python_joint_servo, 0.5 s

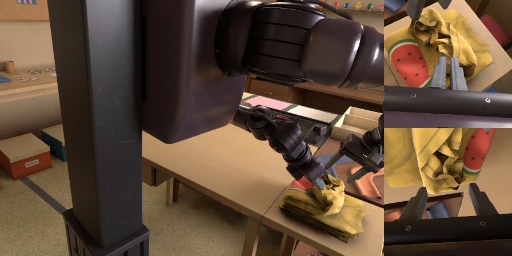R joints 80 54 -100 84 -56 17 100, 532 -236 906, 5 44 -90, -37 84 39, 65. L joints 44 1 -88 90 -12 -70 80, 424 -219 904, 61 -32 -73, -46 -89 1, 6. Torso joints 794. Base. Camera -309 -436 1332, 65 65 -39, 73 -68 6
right.servo_j([1.399, 0.951, -1.740, 1.457, -0.974, 0.304, 1.737])
right.gripper.move(0.065)
left.servo_j([0.759, 0.012, -1.533, 1.569, -0.204, -1.225, 1.389])
left.gripper.move(0.006)
torso.move(0.794)
base.move(0.000, 0.000, 0.000)

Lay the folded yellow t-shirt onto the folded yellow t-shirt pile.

right.servo_j([1.484, 0.914, -1.818, 1.474, -1.022, 0.332, 1.508])
left.servo_j([0.763, 0.148, -1.484, 1.677, -0.306, -1.060, 1.304])
left.gripper.move(0.008)
torso.move(0.793)
